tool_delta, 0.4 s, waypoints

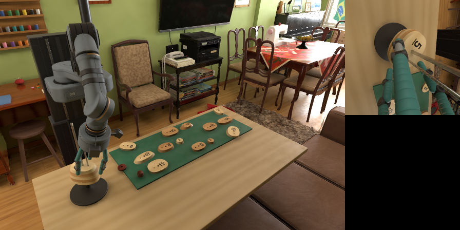R -316 582 640, -32 93 16, -92 -35 20, 75. Base. Camera 1526, 0 49 87, 100 1 0

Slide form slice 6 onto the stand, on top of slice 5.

R501500500500500500512 B500500500
